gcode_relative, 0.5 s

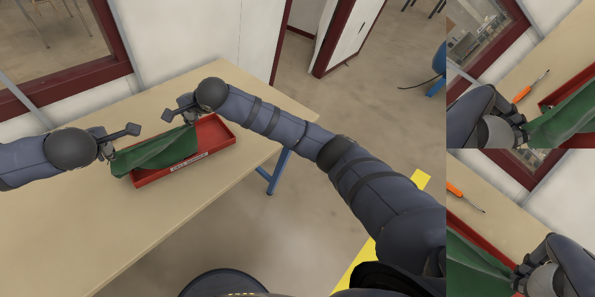R 591 22 139, 12 5 -99, 89 43 13, 0, tips 14 39 125, 21 49 125, 5 50 125, -13 47 121, -27 49 109. L 497 242 139, 12 6 -99, -93 -34 -13, 0, tips 14 -39 125, 20 -52 126, 3 -50 125, -12 -47 121, -28 -49 110. Base. Camera 125 -12 585, 61 -10 -79, -16 -99 0

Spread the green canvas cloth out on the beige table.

T1 G91 G1 X-4.4 Y-13.0 Z25.9 A0.6 B-1.8 C0.0 S0.3
T2 G91 G1 X-4.5 Y-13.2 Z27.0 A0.7 B-1.7 C0.0 S0.0
